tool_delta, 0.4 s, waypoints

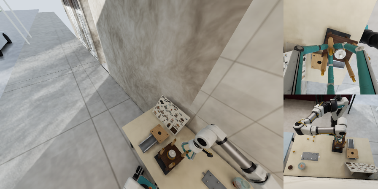R 336 818 191, -1 100 0, -95 -1 -31, 16, tips 0 -15 198, 13 7 199, -12 7 199. Base. Camera 1148, 0 71 70, 100 1 0

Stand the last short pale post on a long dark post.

R500500512500500500485t500514495i480487491m519488492 B500500500
